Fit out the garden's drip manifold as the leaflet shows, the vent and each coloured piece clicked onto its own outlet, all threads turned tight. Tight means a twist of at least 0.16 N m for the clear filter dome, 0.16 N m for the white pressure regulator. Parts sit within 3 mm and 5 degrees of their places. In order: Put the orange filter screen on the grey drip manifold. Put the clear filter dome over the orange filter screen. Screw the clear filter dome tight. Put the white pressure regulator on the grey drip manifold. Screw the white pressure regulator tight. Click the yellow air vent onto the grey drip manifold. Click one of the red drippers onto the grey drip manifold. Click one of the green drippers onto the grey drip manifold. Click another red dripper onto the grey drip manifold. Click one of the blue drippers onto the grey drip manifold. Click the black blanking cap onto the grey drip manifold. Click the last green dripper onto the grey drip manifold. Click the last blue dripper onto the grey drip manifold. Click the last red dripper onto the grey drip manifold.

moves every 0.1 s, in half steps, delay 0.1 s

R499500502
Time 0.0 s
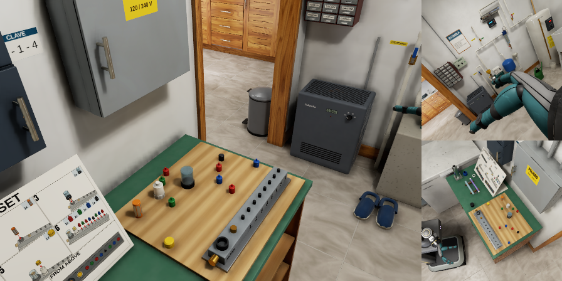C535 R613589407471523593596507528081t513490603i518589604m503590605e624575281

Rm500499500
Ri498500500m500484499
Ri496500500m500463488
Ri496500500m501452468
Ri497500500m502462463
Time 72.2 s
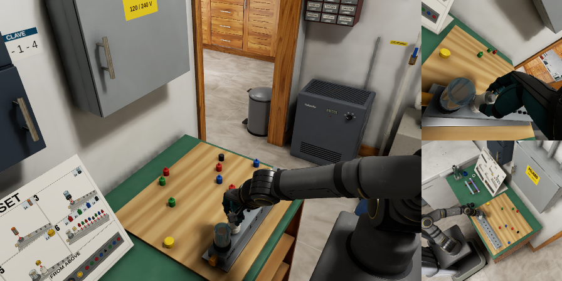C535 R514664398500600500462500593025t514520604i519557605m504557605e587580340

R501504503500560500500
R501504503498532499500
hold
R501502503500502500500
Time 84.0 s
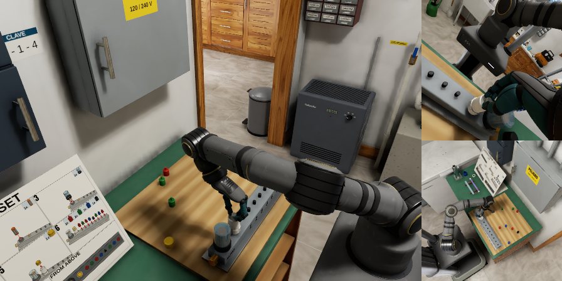C535 R515661398501600500577499437010t510527604i517546605m503552604e546601359

R496500499t502494500i500513501m500504501
Rt502494500i500514501
Rt502496500i500514501
Rt501500500i500507501
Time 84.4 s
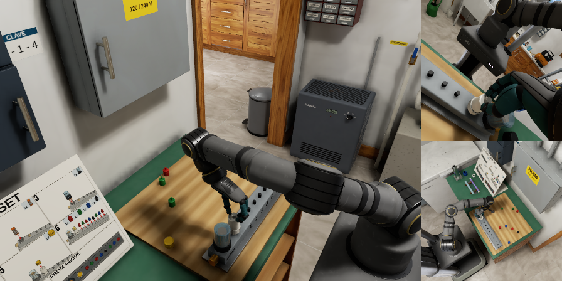C535 R514661398501600500577499437021t512522604i517554605m503556605e546601359

Ri500499500
R499496502499496502500i500495500
R499496502499474502500
R499496502500448500500
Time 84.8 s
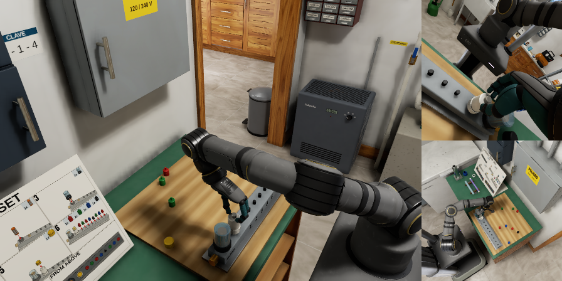C535 R514661398500600500578500437024t513521604i517559605m503557605e546601358

R499496502500414500500
R499496502500390500500e526488456
R500496500500376500500
R498496499502372501500
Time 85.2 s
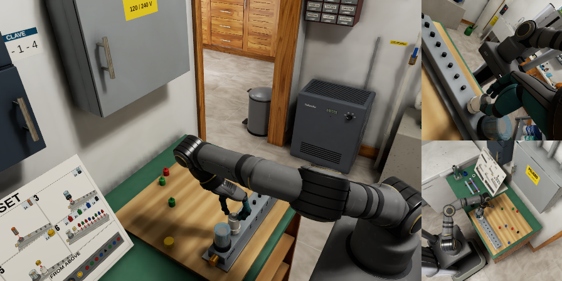C535 R514661398500600500598500481023t513522604i517557605m503557605e548601353

R498496499502372501500e567460438
R497498501502372501500
R499498502500370500500
R500498500500370500500e599436479
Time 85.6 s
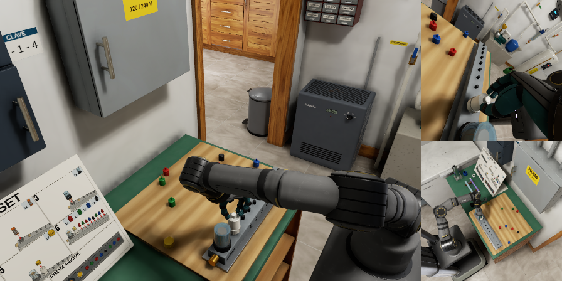C535 R513660398500600500581501559023t513522604i517557605m503557605e560594343

R501498498502370501500
R501500498502372501500
R500500500502372501500e601428548
R500500500500372500500
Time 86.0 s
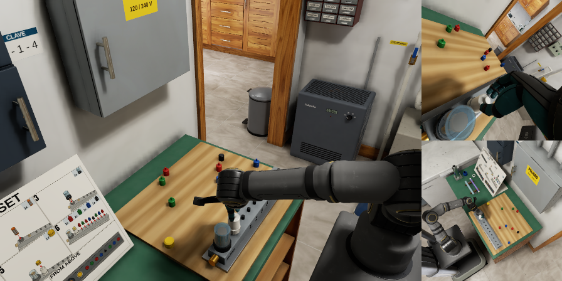C535 R513660398500600500521500598023t513522604i517557605m503557605e579582341

R503500499500372500500
R503502499500376500500
R504506500500400500500e548470592
R502506501498424499500
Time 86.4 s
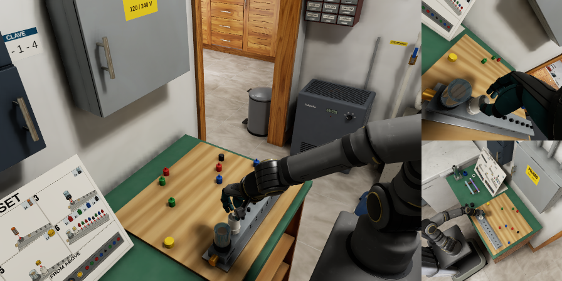C535 R513659397500600500434500575023t513522604i517557605m503557605e595570358

R501502503500442500500
R501500503500446500500
R503500503500446500500
R501500503500446500500
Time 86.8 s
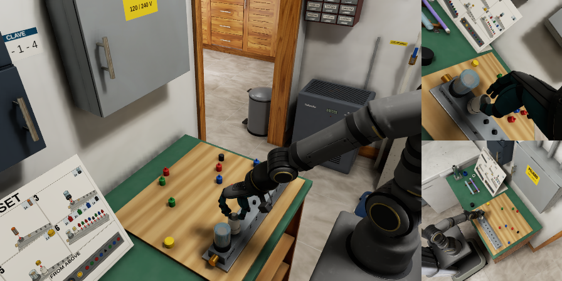C535 R514660397500600500408500539023t513522604i517557605m503557605e600567370

R501500503500446500500
R499500504500444500500
R499500502500444500500
R499498504499428502500
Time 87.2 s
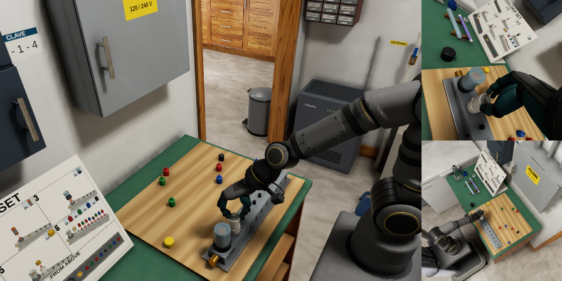C535 R514660397501600500400501505023t513522604i517557605m503557605e599567377

R501498503499404502500
R500498504499382502500
R500500504500372500500
R500500504500370500500e412528545
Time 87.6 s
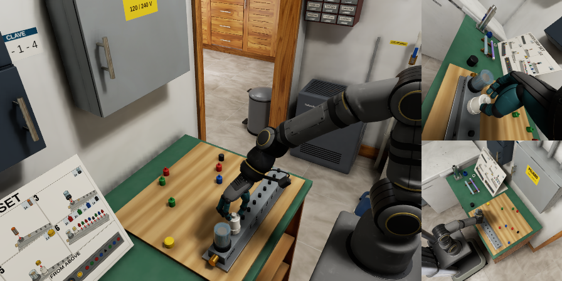C535 R514660397500600500413500450023t513522604i517557605m503557605e591568381

R502500505498370499500
R502500505498372499500
R502500505501372498500
R500502504501372498500
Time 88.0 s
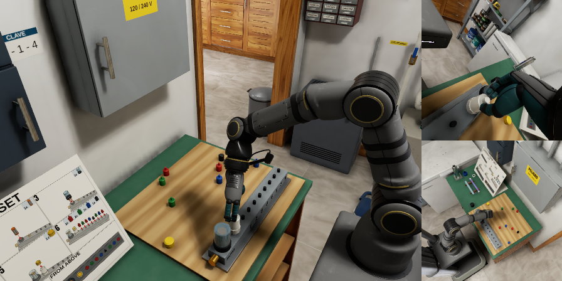C535 R514660398499600500479500402023t513522604i517557605m503557605e575574389

R499504504501372498500
R499506502500388500500
R499504502500410500500
R499502502500442500500
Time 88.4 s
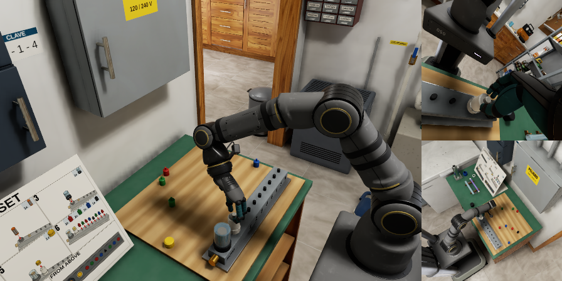C535 R514661398500600500556500417023t513522604i517557605m503557605e563582391

R499500502501472498500
hold
hold
hold
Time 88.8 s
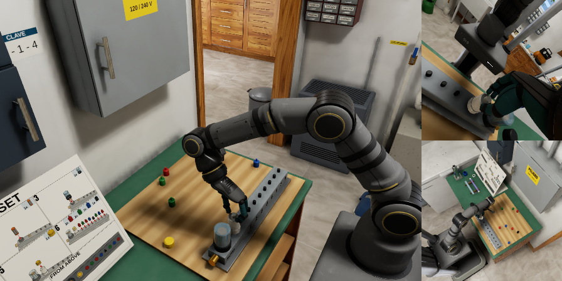C535 R514661398501600500575499434023t513522604i517557605m503557605e560584391

Rt500504500i500496500m500496500
hold
Ri500496500m500498500
Rt500504500i500495500m500501500
hold
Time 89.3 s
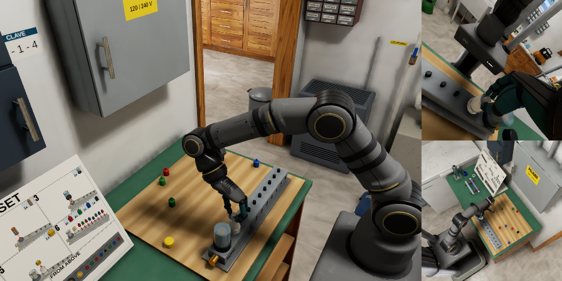C535 R514661398501600500575499434017t513525604i517553605m503555606e560584391

Rt500504500i501500500
Rt500502500
Rt500505498i500494498m500497499
Rt500505498
hold
R502500501499514502500
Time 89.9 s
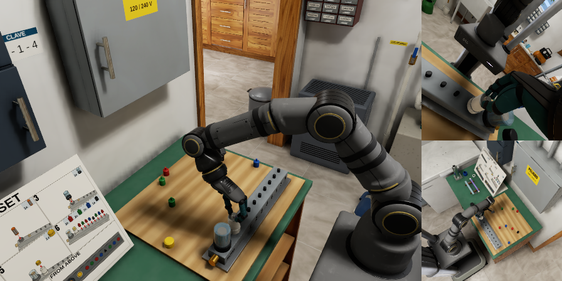C535 R514661398501600500575499434014t513528604i518552605m503555605e560584391

R502502501499538502500
R502502501500572500500e522482500
R500502500500602500500
R500502500500620500500
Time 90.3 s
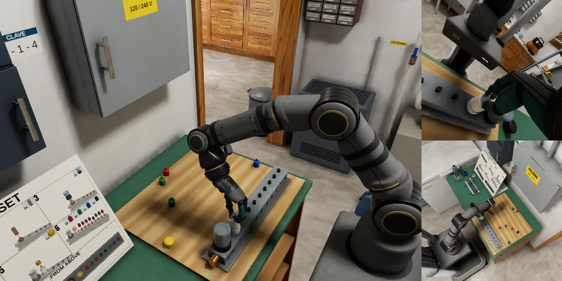C535 R515661398500600500559500419013t512527604i518551605m503554605e563582391

R500502500500628500500
R500502500500630500500
R497502501500630500500
R497502501500628500500
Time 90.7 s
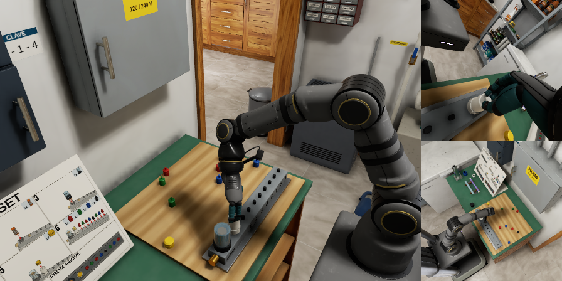C535 R515661397500600500484500401012t512528604i518551605m503553605e573574389

R499502502500628500500
R499502502500628500500
R499502502500628500500
R499502502500610500500
